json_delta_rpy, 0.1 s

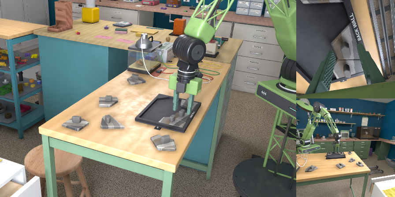R 770 144 35, 0 0 -100, -63 78 0, 46. Base. Camera 1306 1069 554, -36 -84 -41, -93 37 6

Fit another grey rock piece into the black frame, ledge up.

{"arm": {"position": {"x": 7.1, "y": -6.3, "z": 8.5}, "rotation": {"roll": 0.0, "pitch": 0.0, "yaw": 4.0}}}
